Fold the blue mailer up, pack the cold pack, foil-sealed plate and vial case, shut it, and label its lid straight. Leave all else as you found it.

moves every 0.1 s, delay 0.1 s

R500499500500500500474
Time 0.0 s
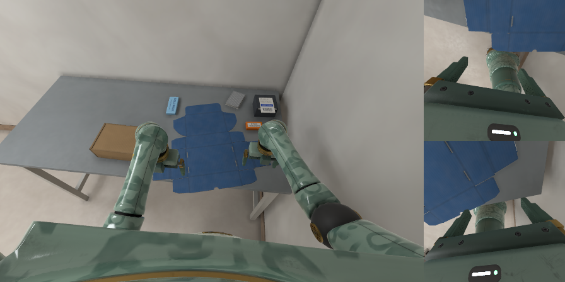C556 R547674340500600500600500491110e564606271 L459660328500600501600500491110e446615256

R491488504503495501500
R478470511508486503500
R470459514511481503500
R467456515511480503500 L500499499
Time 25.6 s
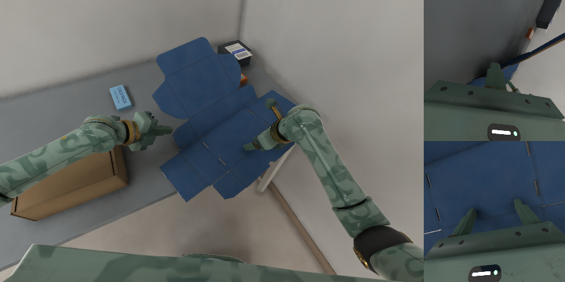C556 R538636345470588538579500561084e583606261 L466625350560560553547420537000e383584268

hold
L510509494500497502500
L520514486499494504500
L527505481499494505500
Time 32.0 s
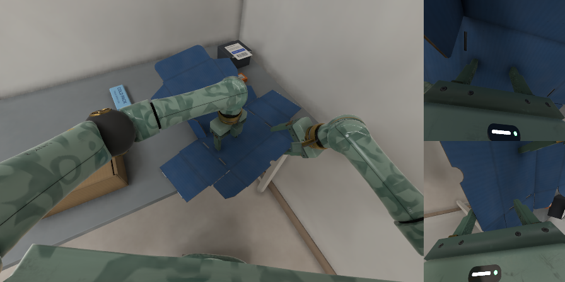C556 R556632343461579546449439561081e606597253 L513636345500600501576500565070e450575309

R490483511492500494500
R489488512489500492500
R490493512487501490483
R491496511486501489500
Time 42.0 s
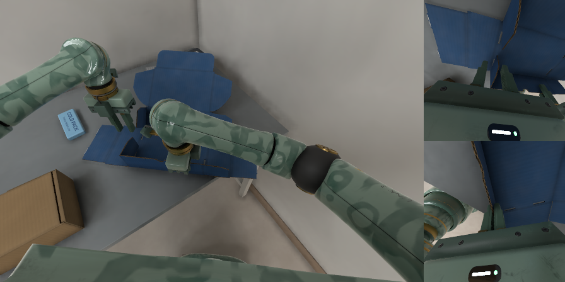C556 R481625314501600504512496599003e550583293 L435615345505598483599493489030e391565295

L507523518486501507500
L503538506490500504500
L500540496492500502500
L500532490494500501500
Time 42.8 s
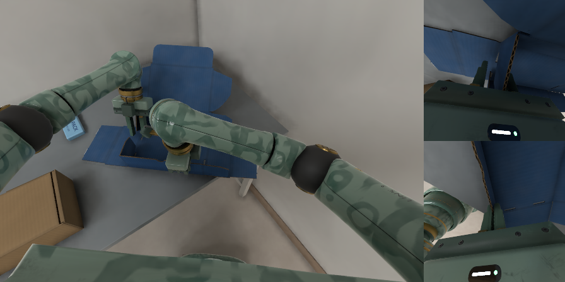C556 R481625314501600504512496599003e549583293 L437632348495591460599500488030e409571305

L497507475497500500500
L498507479497500501500
L499510487502500500500
L500512494505500499500
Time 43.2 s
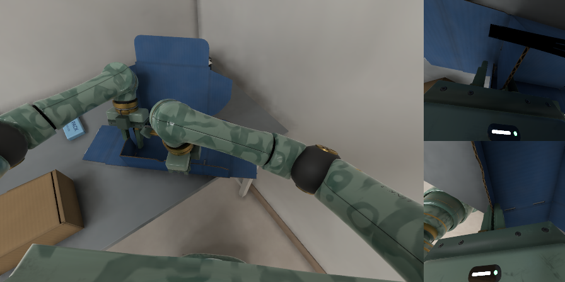C556 R481625314501600504512496599003e549583293 L436633338495592461599500488030e400572298

L500510498503500500500
hold
hold
L500504499498500500470
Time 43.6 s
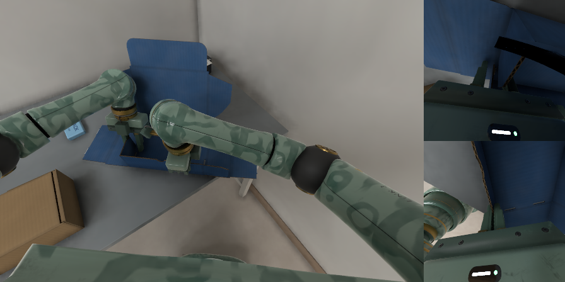C556 R481626314501600505512495599003e549583293 L436636337496595468599500488030e397574295

L500503499499500500500
L501503499
L501503499499500501500
L500505498
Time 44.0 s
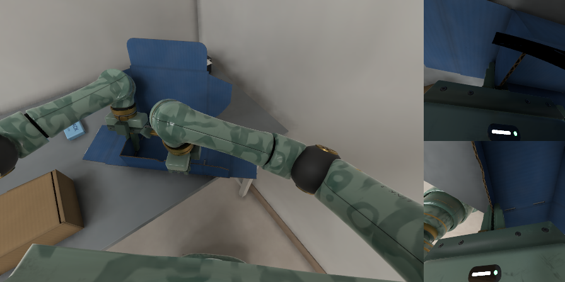C556 R481625314501600504512496599003e549583293 L436635337496595469599500488003e397574295

L500508498
L500509498
hold
hold
R500500501500500500500
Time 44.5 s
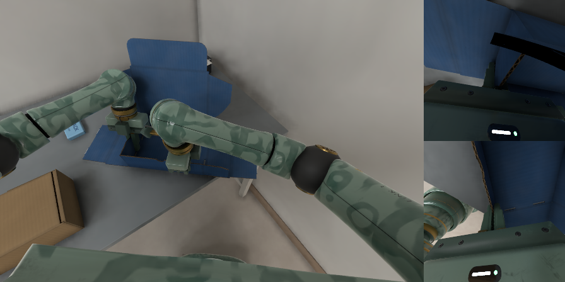C556 R481625314501600504512496599003e549583293 L436636338496595469599500488003e397574295

hold
hold
hold
R500500501500500500531
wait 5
R499497500
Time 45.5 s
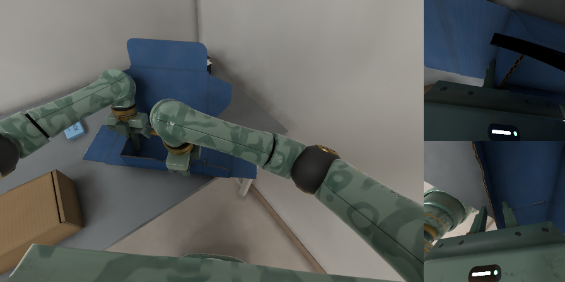C556 R481625314501600504512496599034e549583293 L436636338496595469599500488003e397574295

R500489500499500500500
R500477500
R500465501
R502464500500505500466
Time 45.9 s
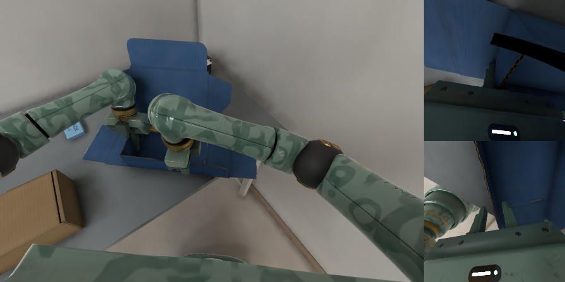C556 R481620314500600504512496599034e550580295 L436636338496595469599500488003e397574295

R507478498500516502500e511484510
R511494496500524503500e517496503
R514501495499527504500e521500501
R515503496500526504500e522501500
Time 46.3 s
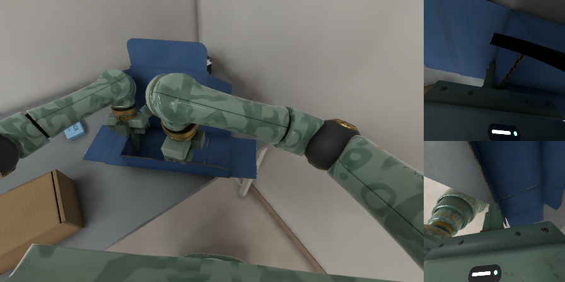C556 R484610313498600504533496594000e554572300 L436636338496595469599500488003e397574295

R515504496500527503500e521502500
R515504496500527503500e521502499
R515503497500527504500e521501498
R515503496499527504500e521501497
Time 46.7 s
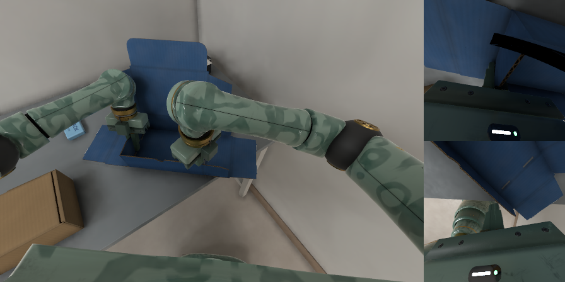C556 R491611311494600506568499573000e564573300 L436636338496595469599500488003e397574295

R516504496499527504500e520501497
R516504496500527503500e520501496
R515504496500527503500
R515503496500527504500
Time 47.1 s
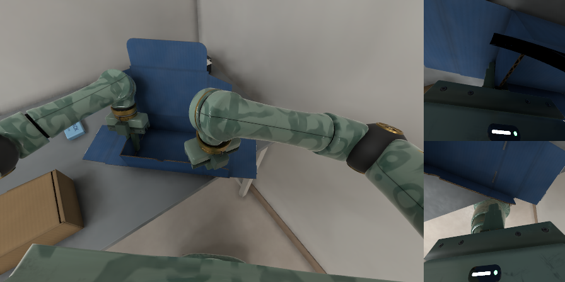C556 R498613309491599509591505540000e573573298 L436636338496595469599500488003e397574295

R515503497500527503500
R514507497500525503500e515504494
R511515497500520502500e511512490
R508523500500514501500
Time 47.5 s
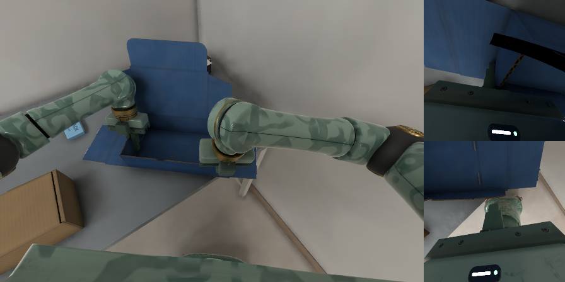C556 R504615307490599512599510501000e581574296 L436636338496595469599500488003e397574295

R504528509499506499500
R501527520498501499500
R497518533497500500500
R491509540495500501500
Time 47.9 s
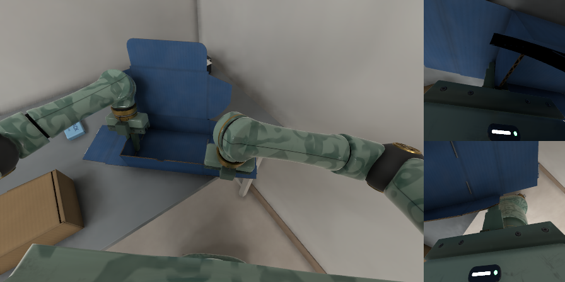C556 R507626311491599512599510488000e582580292 L436636338496595469599500488003e397574295

R481508539493499501500
R472509531491499500500
R460503516491499500500
R455499502492500499500
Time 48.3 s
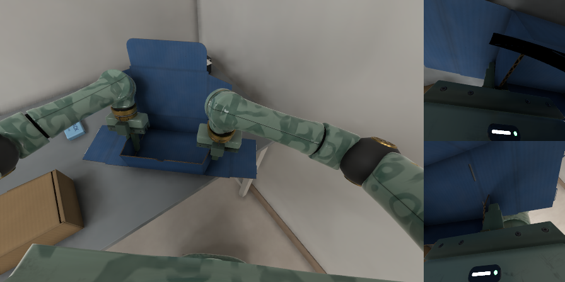C556 R499629325490600501599510488000e570579296 L435636338496595469599500488003e397574295

R458499486494500498500
R468499480496499497500
R484499487
R495500496
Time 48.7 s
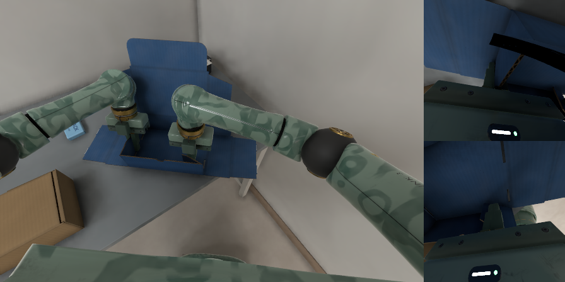C556 R482629321494599491599505488000e552576298 L436636338496595469599500488003e397574295

hold
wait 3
R499501501
hold
R499500501
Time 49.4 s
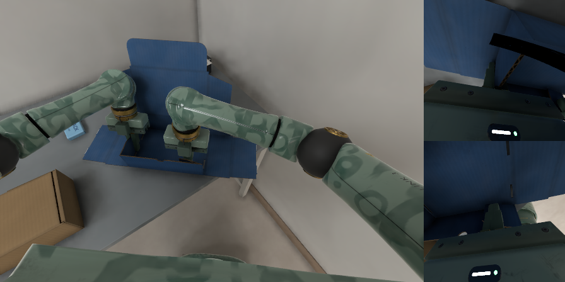C556 R481629320494599491599505488000e551576298 L436636338496595469599500488003e397574295

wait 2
R515493512502501501500e513501501
R531485523505501502500
R539478521506500503500
R539471514506500505500
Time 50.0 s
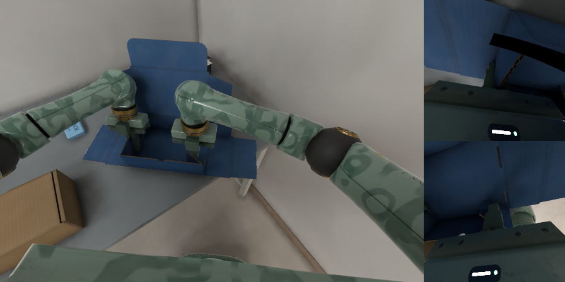C556 R488626325492600495599507487000e558576298 L436636338496595469599500488003e397574295

R538463513505501509500
R537459515504501513500
R534461521503500515500
R532466527503500516500e534500488
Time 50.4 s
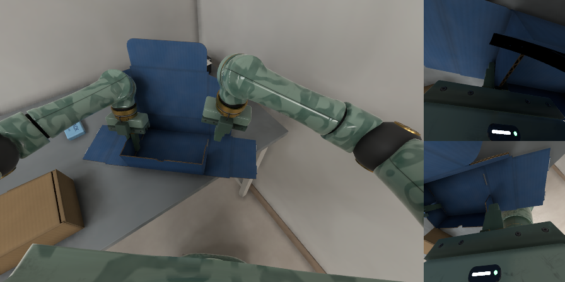C556 R505610332478598504597522488000e579571298 L436636338496595469599500488003e397574295

R530475537503501517500e523506487
R528487544503501517500e512509490
R522500546503501517500
R515512543503501518500
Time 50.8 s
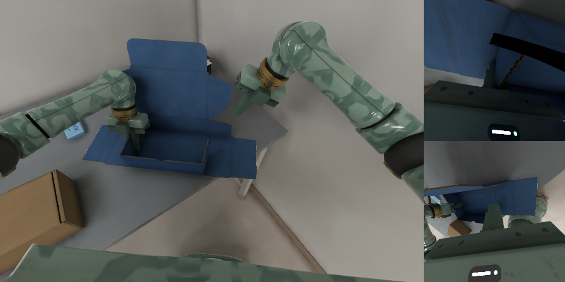C556 R518599347455589508588545489000e590573293 L435636338496595469599500488003e397574295

R503525531504501518500
R492536517504501517500
R482547506504501516500
R476552497504502515500
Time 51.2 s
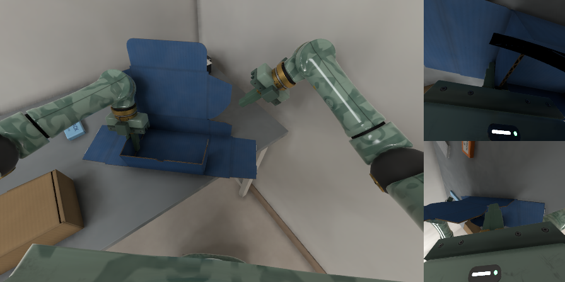C556 R521609360433574512573568490000e586582289 L436636338496595469599500488003e397574295

R478543484504503512500
R483530474504503507500
R482516466502502499500
R477508463500502492500e503515478
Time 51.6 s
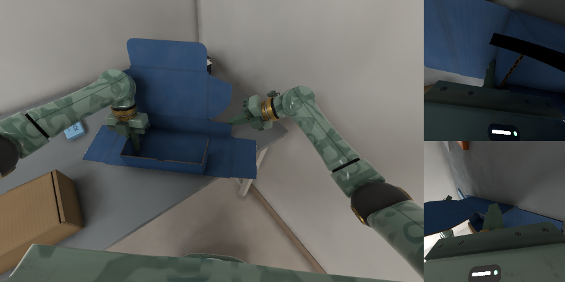C556 R513626354422560518560580493000e582596277 L436636338496595469599500488003e397574295

R469505469500502487500
R462506479501503484500
R459505494505506482500
R459504507509509481500
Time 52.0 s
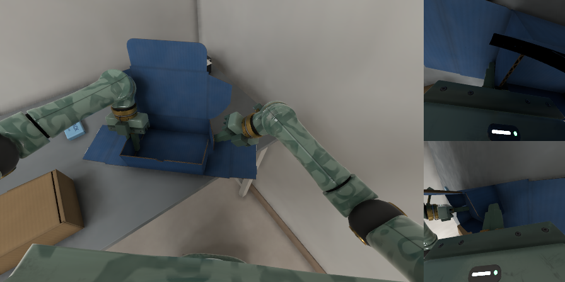C556 R500628341435572523572568491000e580600273 L435636338496595469599500488003e397574295

R464503522513511484500
R471502531515510488500
R483501522511506493500
R494500509
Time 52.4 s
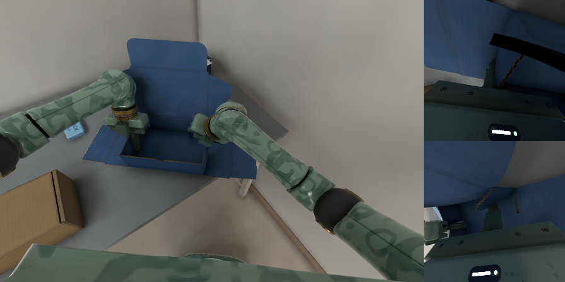C556 R485629348458579544585552489000e562599278 L436636338496595469599500488003e397574295

R500501503
hold
hold
R513493485496498498500
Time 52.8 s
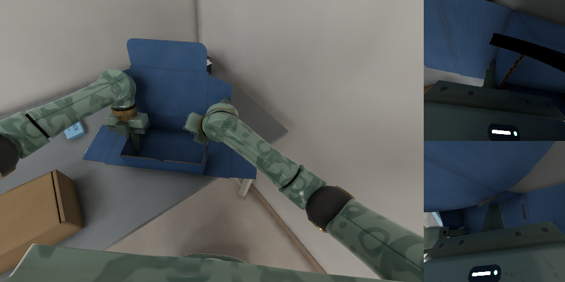C556 R483629350460578548586550490000e560599279 L436636338496595469599500488003e397574295

R525485468491496496500
R532478464488495494500
R536477467487495492500
R543486470488495495500
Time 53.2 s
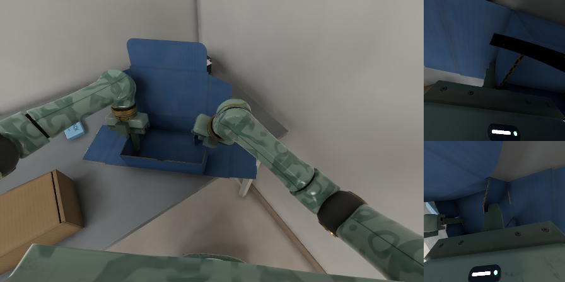C556 R493623340462584538589545489000e567600277 L435636338496595469599500488003e397574295

R551499473489495499500
R556508475489495502500e547501477
R558512476490495504500e548500470
R558514476490495505500e549496467
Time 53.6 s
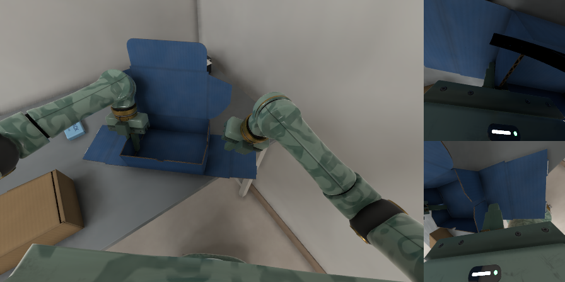C556 R514621327462590522591541489000e584600271 L435636338496595469599500488003e397574295

R556515476491496504500e545493466
R543521481493497503500e529497469
R528528488495498503500
R511537495
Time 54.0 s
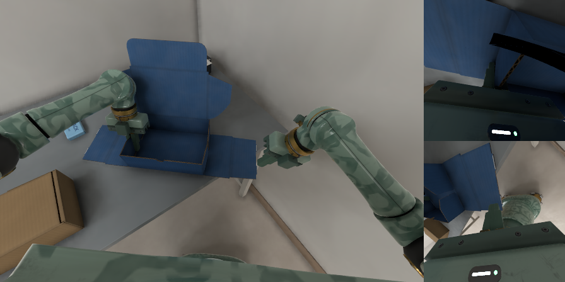C556 R537628317456589509589545489000e601599257 L435636338496595469599500488003e397574295

R499539499498499500500
R496525500
R498509501
hold
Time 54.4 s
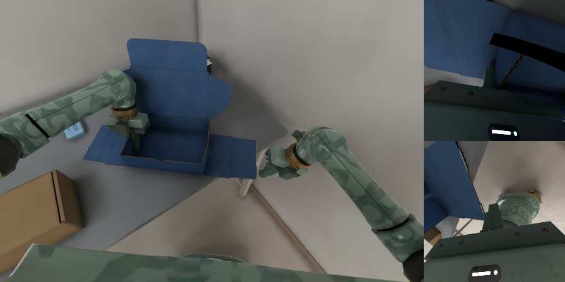C556 R539642316454589505588546489000e599602251 L436636338496595469599500488003e397574295

hold
R492500501
R486498502
R488488502e494501507
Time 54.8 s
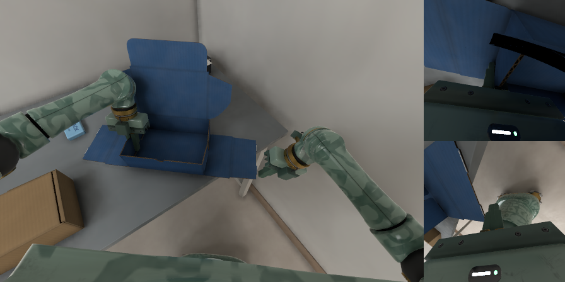C556 R538643316455589505588546489000e598602251 L435636338496595469599500488003e397574295

R493477502
R492471502
R489469502500500500500
R483465503
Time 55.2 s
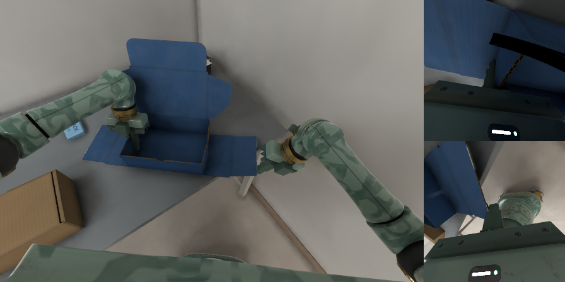C556 R534634317455589506589545489000e598601256 L435636338496595469599500488003e397574295

R477461504500500500514e495489528
R470463504500500499500e488489532
R467469504499500498534e484488534
R470477504499500498500e483489530
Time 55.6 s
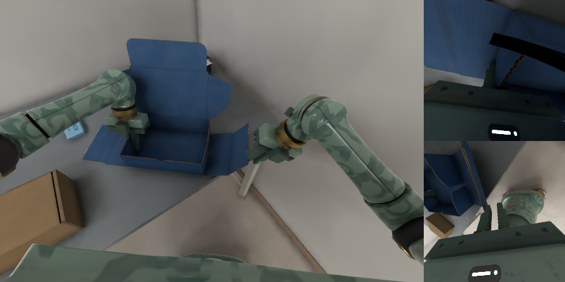C556 R525618318456590506589544489013e596596267 L435636338496595469599500488003e397574295

R473484504500500498521e483491524
R475490504500500498500e481494520
R475495504499500498509
R474499504
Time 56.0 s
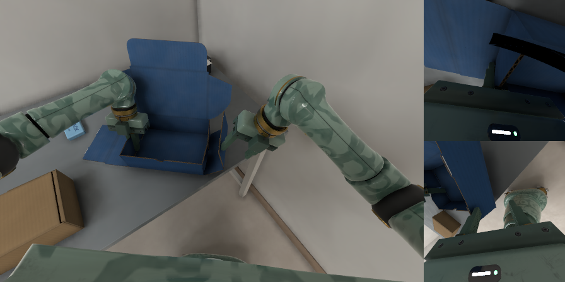C556 R514610319459591506590541488062e589592279 L435636338496595469599500488003e397574295

R473503504
R473507504
R473510504e475506502
R476513504500499498500e475507500
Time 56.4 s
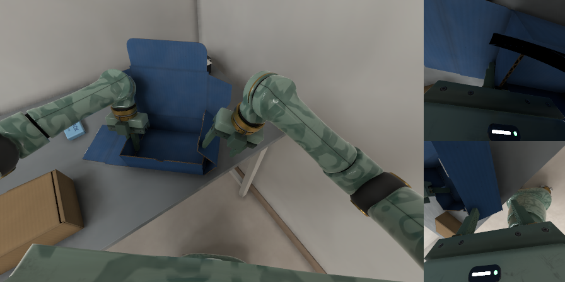C556 R502611321460591505591541488071e579591284 L435636338496595469599500488003e397574295

R479516503500499497500
R483518502499500495500
R485518501498500493500
R486518498497499491500
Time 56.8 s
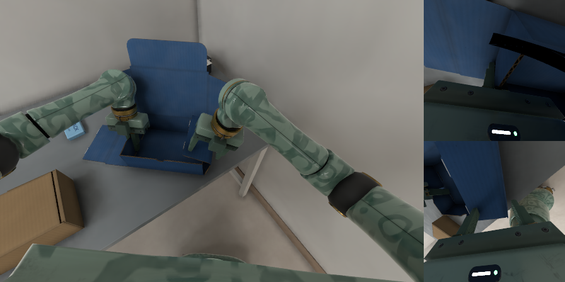C556 R493617322464593504592537488071e569593284 L435636338496595469599500488003e397574295

R488516496496499490500
R493510497497499493500
R498503500
hold
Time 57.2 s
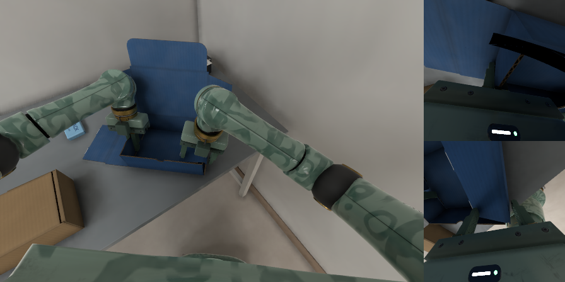C556 R488623321475597500596524488071e562591287 L436636338496595469599500488003e397574295

hold
R501505500494500494500
R502508499489499488491
R503509500487499487500
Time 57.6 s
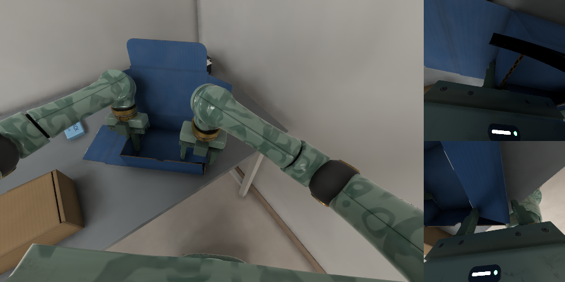C556 R488624320481598494598518487071e560590289 L435636338496595469599500488003e397574295

R504508500487499488489
R506507500486500489500
R507506500485501490491
R506505500487501492500
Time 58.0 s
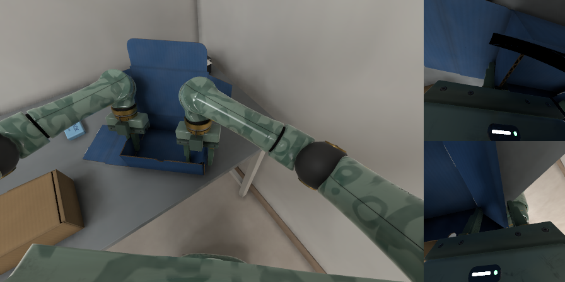C556 R490628320498596473599498487046e552582294 L436636338496595469599500488003e397574295

R506505500489501494490
R505506500492501496500
R505506500495500498485
R505506500497500501500
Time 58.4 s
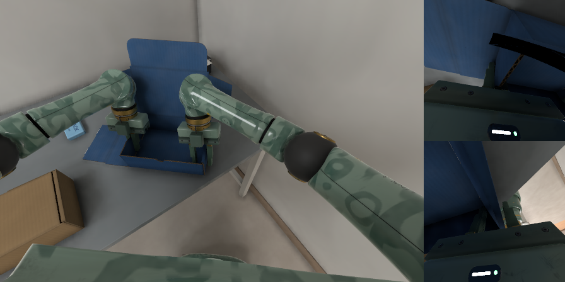C556 R492630319505591458599489487029e545577296 L436636338496595469599500488003e397574295

R505508500499500502490
R505507499500500504490
R505506499501500505490
R505504499501499507491e513514493
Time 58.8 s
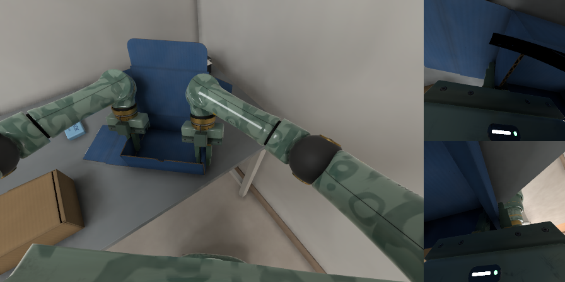C556 R493630319497591458599497487016e548579296 L436636338496595469599500488003e397574295

R504502499501499507492
R503501499500500506494
R502499500500500506495
R503499500500501503495
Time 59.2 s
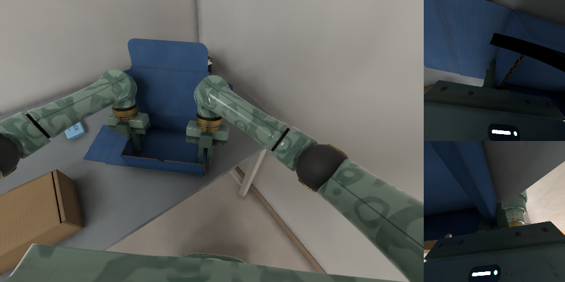C556 R493630319489590459599507488011e553583293 L436636338496595469599500488003e398574295

R503498500500501499494
R503498501499501494500
R503498501499501491495
R502499501499501493495
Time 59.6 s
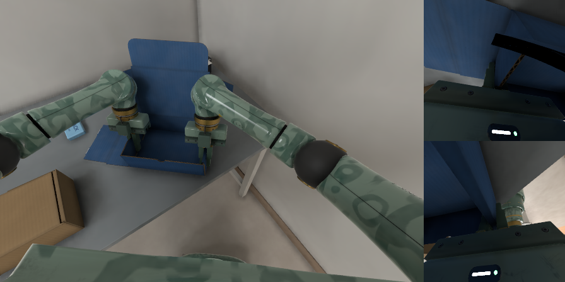C556 R494630319496590458599499487009e551581295 L436636338497595469599499488003e397575295

R502501501500500496495
R502502501500500497495 L497508498
hold
hold
hold
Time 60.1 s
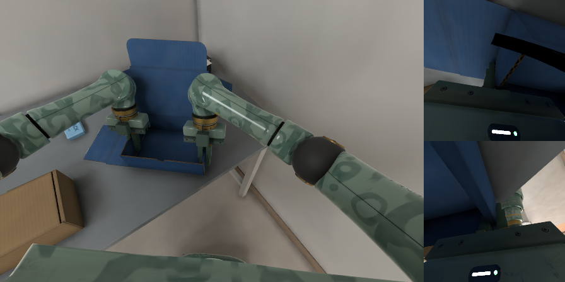C556 R493630319497590457599497487009e550579296 L436636338497595469599499488003e397575295

hold
R503506501500499497508
R503511501
R502512501501500499508
R502514500
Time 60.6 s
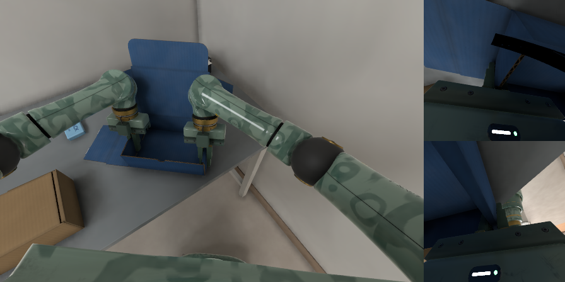C556 R494631319498590457599496487011e549580295 L436636338496595469599500488003e397575296

R502515500500500499500
R502514500
R502513499
hold
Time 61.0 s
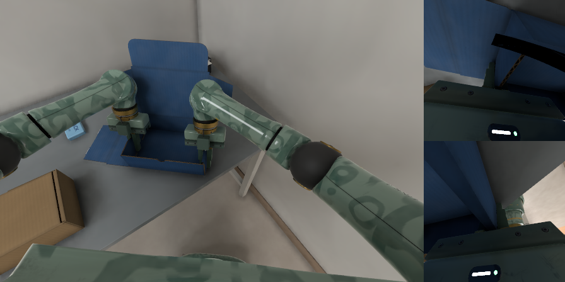C556 R493634320497592460599498488011e549582294 L436636338496595469599500488003e397575296

hold
hold
R501509498498500500490 L498506499499500500529
R500508499499500500500 L499502499
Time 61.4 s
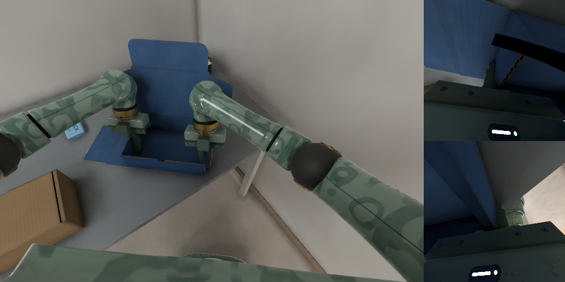C556 R494635320497592461599498487010e549582294 L436636338496595469599500488003e397575296

R500507498498500499500 L499494500
R500507498 L500483500500500500500
L501467499
L498457499
